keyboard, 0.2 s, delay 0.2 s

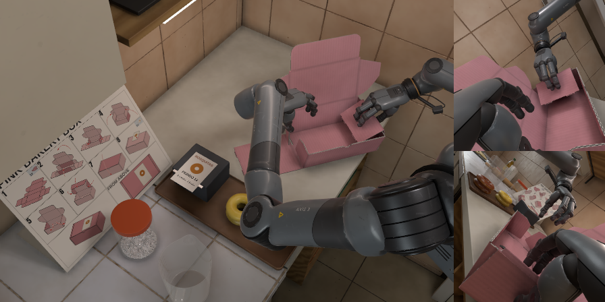R 433 1035 955, -38 93 2, -90 -36 -26, 42, tips 16 19 124, 26 78 125, 6 77 124, -13 40 63. L 212 964 894, 30 94 16, -74 34 -58, 59, tips 17 -10 124, 27 -85 125, 6 -86 124, -13 -40 67. Base. Camera 1995, 0 78 63, 100 -1 0

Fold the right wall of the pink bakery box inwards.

R> x2 L> a2 f3 w5 i2 e5 j5 x10 thumb -1 4 1 index 0 2 0 middle 0 2 1 ring 0 0 2
